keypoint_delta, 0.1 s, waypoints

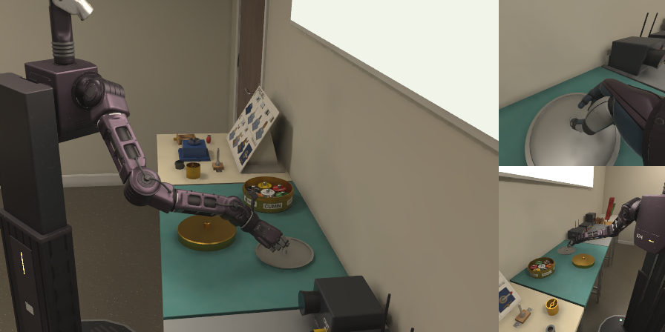R 137 834 1362, 49 73 47, 69 0 -72, 12, tips 13 22 104, 13 57 105, 5 37 62, -9 33 56, -18 33 50. Base. Camera 883, 2 40 92, 100 -5 0

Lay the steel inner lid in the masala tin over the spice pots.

R501499500501501497495501504t500500500i500500500m500500499r500500500l500500500 B500500500
